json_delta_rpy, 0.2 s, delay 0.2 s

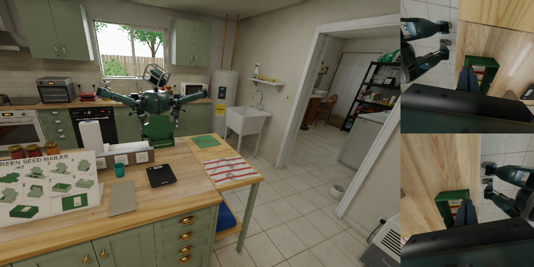R 339 -169 171, 1 11 -99, -99 -14 -2, 2. L 331 116 173, 2 -13 -99, 100 -9 4, 2. Base. Camera 1798 -252 770, -83 37 -42, 37 93 6

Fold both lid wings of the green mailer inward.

{"right": {"position": {"x": 5.7, "y": 1.6, "z": 0.1}, "rotation": {"roll": -0.1, "pitch": 0.0, "yaw": 6.1}, "grip": 0.00}, "left": {"position": {"x": 6.2, "y": -1.1, "z": -0.4}, "rotation": {"roll": 0.3, "pitch": 0.3, "yaw": -5.8}, "grip": 0.00}}
